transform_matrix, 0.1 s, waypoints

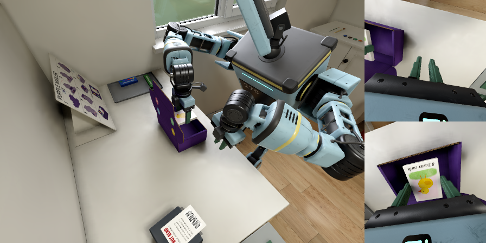R 526 -97 933, 0 -1 -100, 13 99 -1, 74. L 527 132 967, -1 -17 -99, 11 98 -17, 20. Base. Camera 872 386 1512, -40 -56 -72, -81 59 -1
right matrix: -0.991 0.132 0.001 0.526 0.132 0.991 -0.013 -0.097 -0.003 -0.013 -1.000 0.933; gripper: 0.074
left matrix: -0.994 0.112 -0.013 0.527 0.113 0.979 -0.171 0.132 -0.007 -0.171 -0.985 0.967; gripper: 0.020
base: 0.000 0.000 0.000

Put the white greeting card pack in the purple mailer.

right matrix: -0.992 0.125 0.007 0.534 0.125 0.992 -0.008 -0.071 -0.008 -0.007 -1.000 0.931; gripper: 0.068
left matrix: -0.994 0.112 -0.013 0.526 0.113 0.979 -0.172 0.131 -0.007 -0.172 -0.985 0.967
base: 0.000 0.000 0.001
